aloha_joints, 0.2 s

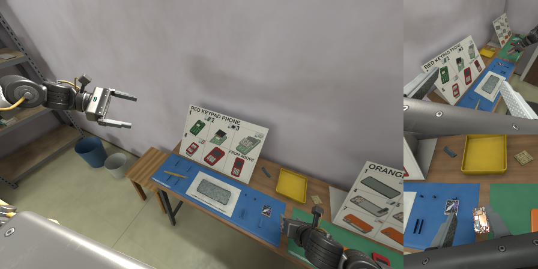R joints 33 49 -84 120 2 -65 -101, 454 -226 90, 64 10 -77, 12 -99 -3, 51. L joints 20 83 -14 103 -43 40 -134, 497 415 424, 43 -82 -38, -90 -35 -26, 110. Torso joints 838. Camera 127 26 775, 68 23 -70, 32 -95 0
[0.351, 1.441, -0.240, 1.792, -0.750, 0.698, -2.347, 1.00, 0.584, 0.861, -1.458, 2.098, 0.037, -1.134, -1.756, 0.46, 0.838]

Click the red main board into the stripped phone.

[0.352, 1.439, -0.242, 1.791, -0.751, 0.697, -2.349, 1.00, 0.452, 0.805, -1.511, 2.014, 0.573, -1.080, -2.184, 0.46, 0.839]
